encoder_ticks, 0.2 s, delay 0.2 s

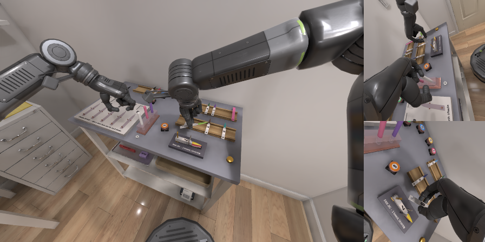R joints 138 19 -122 109 96 -75 84, 459 -95 105, -23 -20 -95, 97 -16 -20, 11, tips 15 33 124, 24 58 126, 6 59 125, -10 41 63, -21 40 57. L joints 99 42 -75 80 121 -82 -53, 524 156 140, 0 -6 -100, 6 100 -6, 13, tips 17 -27 106, 18 -67 107, 7 -43 74, -9 -40 66, -21 -39 59. Torso joints 210. Base. Head -8 38. Camera 142 -11 448, 70 -11 -71, -14 -99 2
3616,2262,655,3283,3137,1194,3009,11,15,33,124,24,58,126,6,59,125,-10,41,63,-21,40,57,3172,2530,1196,2958,3424,1111,1439,13,17,-27,106,18,-67,107,7,-43,74,-9,-40,66,-21,-39,59,210,0,0,2048,1957,2479

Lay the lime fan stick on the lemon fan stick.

3576,2192,686,3194,3270,1047,3176,0,15,36,124,23,56,125,6,58,125,-10,41,63,-21,40,57,3170,2530,1196,2958,3423,1113,1439,13,17,-28,106,17,-66,107,7,-43,74,-10,-40,66,-21,-39,59,211,0,0,2048,1957,2479
